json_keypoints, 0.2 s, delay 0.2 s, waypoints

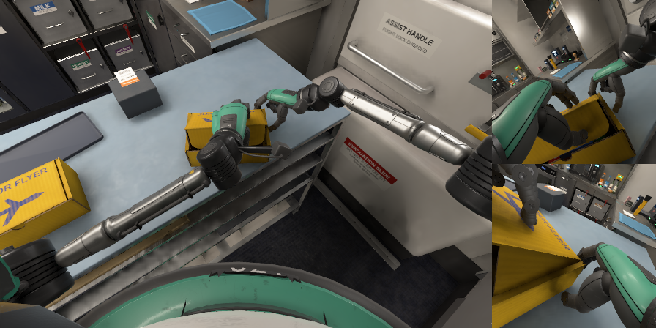R 568 -18 35, -8 36 -93, 68 70 21, 41, tips 15 19 124, 23 76 125, 6 74 125, -10 40 66, -22 39 59. L 467 34 117, 48 -14 -86, -87 -13 -47, 47, tips 15 -16 124, 24 -78 125, 7 -79 125, -10 -41 62, -21 -39 57. Base. Head 4 56. Camera 81 5 557, 54 4 -84, 7 -100 0
{"right": {"points": [577.9, -61.4, 146.7, 547.2, -39.3, 28.8, 589.0, 3.8, 41.9], "thumb": [14.8, 18.9, 124.3], "index": [23.5, 76.3, 125.2], "middle": [6.3, 74.4, 125.2], "ring": [-10.1, 40.0, 65.9], "little": [-21.6, 39.1, 59.4]}, "left": {"points": [409.2, 50.5, 220.6, 438.1, 29.7, 101.2, 496.6, 38.5, 132.6], "thumb": [15.4, -16.1, 124.5], "index": [23.9, -77.7, 125.4], "middle": [6.5, -78.5, 125.1], "ring": [-9.6, -40.5, 62.4], "little": [-21.3, -39.1, 57.5]}, "base": [0.0, 0.0, 0.000], "head": [0.067, 0.977]}

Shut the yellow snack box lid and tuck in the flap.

{"right": {"points": [578.5, -61.4, 146.1, 548.0, -38.9, 28.4, 588.8, 3.3, 41.2], "thumb": [14.7, 19.3, 124.4], "index": [23.5, 72.7, 125.2], "middle": [5.2, 73.1, 125.3], "ring": [-10.2, 39.9, 65.9], "little": [-21.3, 39.1, 59.7]}, "left": {"points": [425.6, 52.9, 219.2, 407.6, 24.6, 95.7, 493.7, 37.3, 112.0], "thumb": [15.4, -4.9, 124.5], "index": [23.8, -88.0, 125.4], "middle": [6.5, -87.8, 125.1], "ring": [-10.6, -40.5, 66.4], "little": [-21.3, -39.1, 59.0]}, "base": [-0.1, 0.4, -0.001]}
